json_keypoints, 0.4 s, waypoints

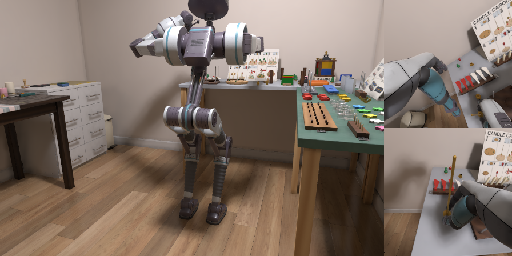R 625 260 855, 14 40 -91, 94 -34 -1, 9, tips 21 37 153, 24 76 155, 9 55 79. L 709 285 1092, 0 0 -100, -100 0 0, 119, tips 22 14 152, 30 -130 154, 6 -130 154. Base. Camera -1533 -490 1032, 91 33 -26, 33 -94 -2
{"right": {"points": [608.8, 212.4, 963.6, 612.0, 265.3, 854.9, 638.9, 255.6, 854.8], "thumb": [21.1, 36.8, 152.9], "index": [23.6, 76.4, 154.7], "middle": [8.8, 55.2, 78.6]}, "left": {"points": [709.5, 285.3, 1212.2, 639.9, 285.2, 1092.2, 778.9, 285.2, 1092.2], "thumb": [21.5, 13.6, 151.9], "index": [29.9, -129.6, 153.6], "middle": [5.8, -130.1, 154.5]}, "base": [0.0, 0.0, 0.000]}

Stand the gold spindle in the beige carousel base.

{"right": {"points": [603.2, 157.7, 1071.2, 603.6, 209.5, 962.4, 623.1, 205.3, 962.3], "thumb": [22.7, 52.6, 148.0], "index": [25.5, 60.7, 149.8], "middle": [8.7, 54.8, 79.2]}, "left": {"points": [709.0, 284.8, 1212.6, 639.6, 284.8, 1092.6, 778.6, 284.8, 1092.7]}, "base": [0.1, 0.0, 0.000]}
